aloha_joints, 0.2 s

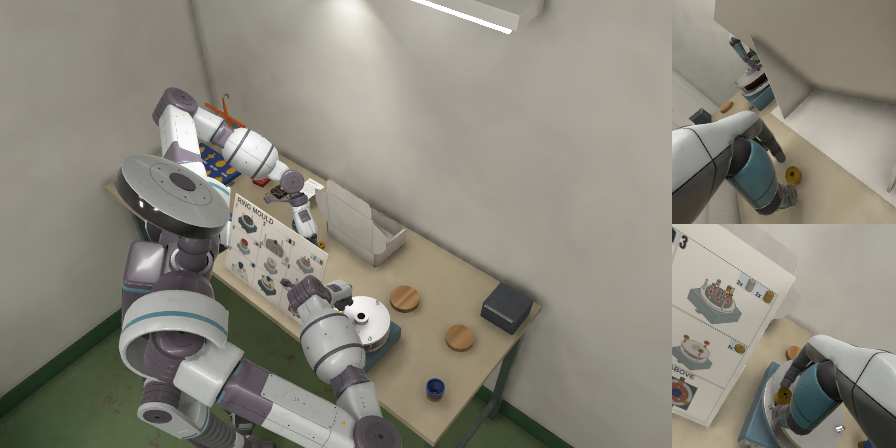R joints 83 27 -96 136 27 -81 72, 402 126 937, 0 2 -100, 77 64 1, 15, tips 21 33 153, 24 82 155, 9 55 88. L joints 99 106 -120 120 115 -37 -78, 315 476 845, 0 0 -100, -42 91 0, 25, tips 21 -26 153, 22 -89 155, 9 -54 93. Torso joints 518. Base. Camera 388 -939 2440, 2 69 -72, 100 -7 -4
[1.719, 1.851, -2.100, 2.102, 2.015, -0.644, -1.356, 0.21, 0.021, -0.026, 0.153, 0.022, -0.089, 0.155, 0.009, -0.054, 0.093, 1.449, 0.465, -1.675, 2.378, 0.476, -1.412, 1.252, 0.13, 0.021, 0.033, 0.153, 0.024, 0.082, 0.155, 0.009, 0.055, 0.088, 0.518, 0.000, 0.000, 0.000]

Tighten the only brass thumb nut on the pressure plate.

[1.719, 1.851, -2.100, 2.102, 2.015, -0.644, -1.356, 0.21, 0.021, -0.027, 0.153, 0.022, -0.090, 0.155, 0.009, -0.054, 0.093, 1.449, 0.465, -1.674, 2.378, 0.477, -1.412, 1.252, 0.12, 0.009, 0.035, 0.153, 0.036, 0.080, 0.155, 0.009, 0.055, 0.088, 0.518, 0.000, 0.000, 0.000]
